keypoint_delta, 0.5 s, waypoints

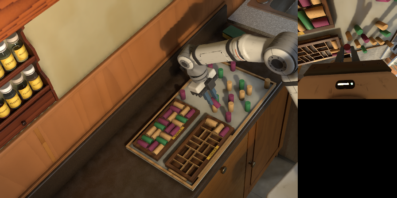R 82 1159 1004, 32 94 -11, 68 -15 72, 21. Base. Camera 2174, -11 74 66, 99 14 0

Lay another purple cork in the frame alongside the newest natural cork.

R435553463563459457554458449 B501500500
